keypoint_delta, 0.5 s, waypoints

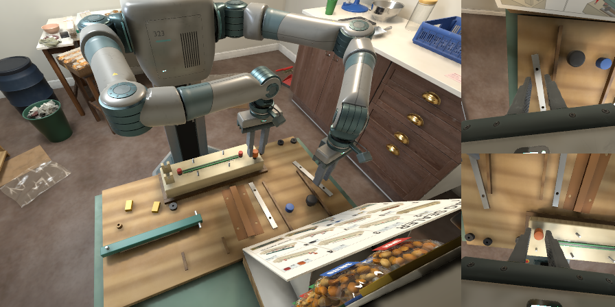R 88 579 548, 0 100 0, -94 0 -34, 33. L 309 637 472, 0 100 0, -83 0 -56, 31. Base. Camera 688, 0 73 68, 100 0 0

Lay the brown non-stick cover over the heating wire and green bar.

R497477490504501501496501498 L500500500 B500500500
